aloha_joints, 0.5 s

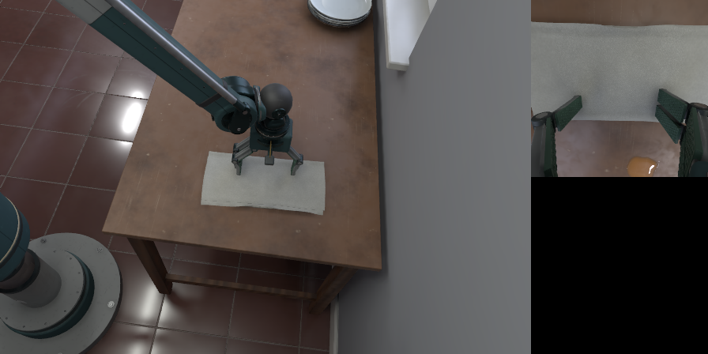R joints 71 49 144 0 90 -74, 306 -821 769, 0 0 -100, -5 100 0, 150. Torso joints 176. Camera -346 -822 1801, 52 0 -86, 12 -99 7
[1.246, 0.851, 2.516, -0.002, 1.569, -1.293, 0.92, 0.176]

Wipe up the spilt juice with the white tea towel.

[1.124, 0.851, 2.527, 0.005, 1.564, -1.170, 0.91, 0.176]
